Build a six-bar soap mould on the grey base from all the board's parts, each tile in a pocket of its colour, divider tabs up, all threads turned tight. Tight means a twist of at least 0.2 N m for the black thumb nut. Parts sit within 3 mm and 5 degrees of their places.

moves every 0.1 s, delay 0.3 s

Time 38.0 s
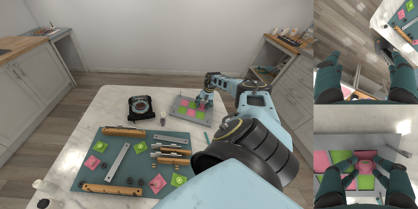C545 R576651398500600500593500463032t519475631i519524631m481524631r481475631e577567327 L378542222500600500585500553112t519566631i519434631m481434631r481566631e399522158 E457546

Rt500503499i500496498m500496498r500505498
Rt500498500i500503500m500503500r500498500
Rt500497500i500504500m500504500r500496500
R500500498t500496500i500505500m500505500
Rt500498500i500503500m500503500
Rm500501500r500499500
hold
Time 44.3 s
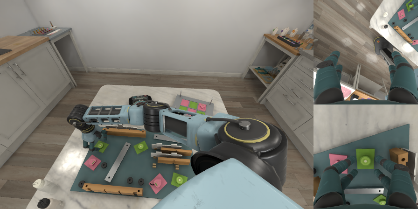C545 R423648328500600500535500594040t519472631i519528631m481528631r481472631e499583319 L378542222500600500585500553112t519566631i519434631m481434631r481566631e400522158 E457546

hold
hold
hold
hold
Rt500504500i500495500m500495500r500504500
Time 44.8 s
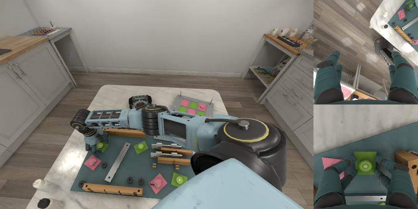C545 R423654328500600500535500594040t519472631i519528631m481528631r481472631e498584317 L378542222500600500585500553112t519566631i519434631m481434631r481566631e400522158 E457546

hold
Rt500504500i500495500r500504500
Rt500504500i500495500m500495500r500504500
Rt500499500i500495500m500495500r500504500
Rt500501500i500499500m500499500r500501500
Rt500505499i500491498m500492498r500508498
Rt500511497i500484495m500484495r500516495
Rt500514496i500479493m500479493r500521493
hold
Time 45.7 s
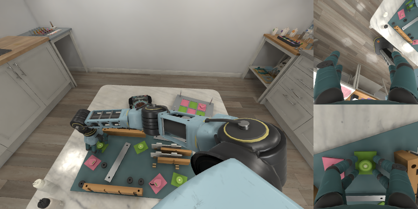C545 R423654328500600500535500594032t519475631i519524631m481524631r481475631e497584317 L378542222500600500585500553112t519566631i519434631m481434631r481566631e400522158 E457546

hold
R502491500
R503478500
R505457502500501500500e509492512
R510441504500503500500
R520432509500507500500
R531432515500512500500
R545443523500517500500
R555457529500520499500
